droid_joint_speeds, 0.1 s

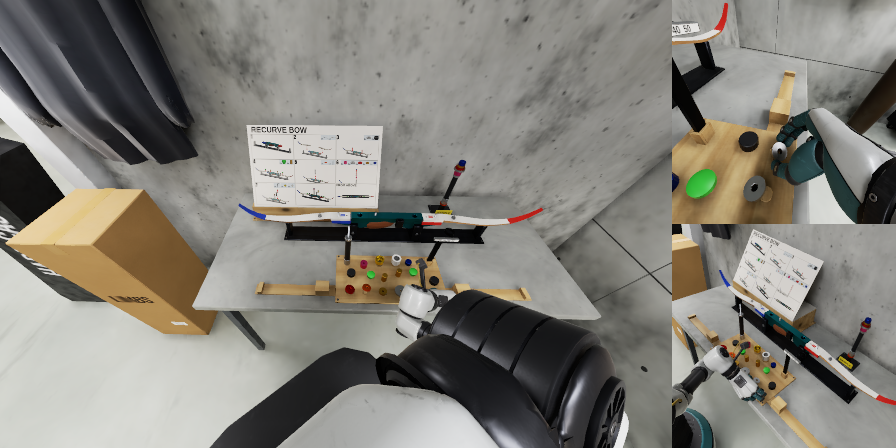R joints -35 29 100 -20 -86 162, 146 -534 17, 30 -39 -87, -70 -71 8, 28, tips 15 25 124, 24 69 126, 7 69 126, -10 40 66, -22 39 60. Torso joints 442. Base. Head -34 47. Camera 54 -50 756, 56 -38 -73, -57 -82 0

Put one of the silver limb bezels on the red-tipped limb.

[0.00, 0.00, 0.00, 0.00, 0.00, 0.00, 0.77, 0.000, 0.029, 0.000, 0.000, -0.031, 0.000, 0.001, -0.039, 0.001, 0.000, 0.000, 0.000, 0.000, 0.000, 0.000, 0.000, 0.000, 0.000, 0.00, 0.00, 0.00]
